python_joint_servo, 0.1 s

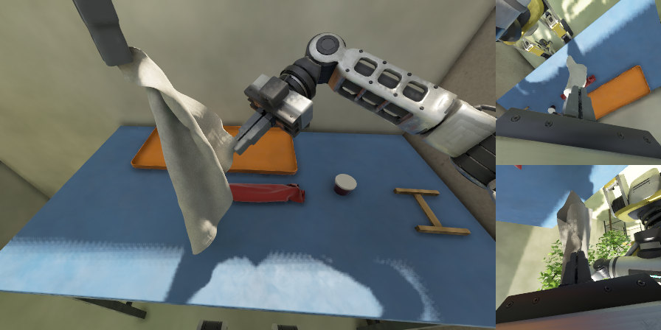R joints 78 26 -69 88 136 -82 -76, 366 30 259, -57 67 -48, -72 -69 -12, 2. L joints 135 36 -84 104 -45 110 -151, 297 125 418, 0 0 -100, 76 65 0, 3. Torso joints 384. Base. Camera 121 4 459, 70 3 -71, 4 -100 0
right.servo_j([1.368, 0.458, -1.211, 1.534, 2.380, -1.428, -1.322])
right.gripper.move(0.002)
left.servo_j([2.351, 0.637, -1.467, 1.812, -0.781, 1.914, -2.643])
left.gripper.move(0.003)
torso.move(0.384)
base.move(0.000, 0.000, 0.000)

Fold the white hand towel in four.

right.servo_j([1.436, 0.548, -1.219, 1.659, 2.336, -1.368, -1.153])
right.gripper.move(0.000)
left.servo_j([2.349, 0.637, -1.471, 1.821, -0.784, 1.905, -2.624])
left.gripper.move(0.005)
